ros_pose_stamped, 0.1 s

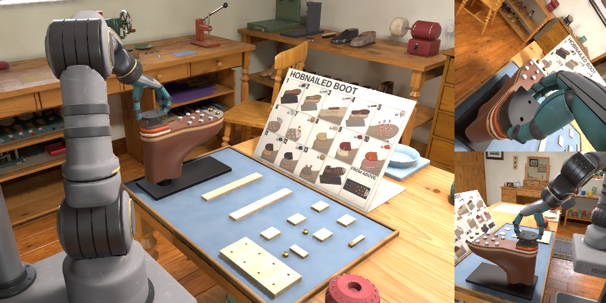R 366 351 230, 0 -1 -100, 100 0 0, 56, tips 13 5 105, 17 73 106, 3 74 105. Base. Camera -140 -553 609, 58 69 -43, 76 -64 -1
pose: {position: {x: 0.3663, y: 0.3514, z: 0.2303}, orientation: {x: 0.708, y: 0.706, z: -0.003, w: 0.004}}
gripper: {position: 0.0561}
thumb: {thumb_x: 0.0126, thumb_y: 0.0050, thumb_z: 0.1048}
index: {index_x: 0.0174, index_y: 0.0733, index_z: 0.1055}
middle: {middle_x: 0.0033, middle_y: 0.0740, middle_z: 0.1051}
base: {forward: 0.0000, left: 0.0000, turn_left: 0.000}

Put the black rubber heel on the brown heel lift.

pose: {position: {x: 0.3672, y: 0.3514, z: 0.2293}, orientation: {x: 0.713, y: 0.701, z: 0.001, w: 0.000}}
gripper: {position: 0.0411}
thumb: {thumb_x: 0.0137, thumb_y: 0.0217, thumb_z: 0.1036}
index: {index_x: 0.0170, index_y: 0.0619, index_z: 0.1053}
middle: {middle_x: 0.0035, middle_y: 0.0684, middle_z: 0.1044}
base: {forward: 0.0001, left: -0.0001, turn_left: 0.000}
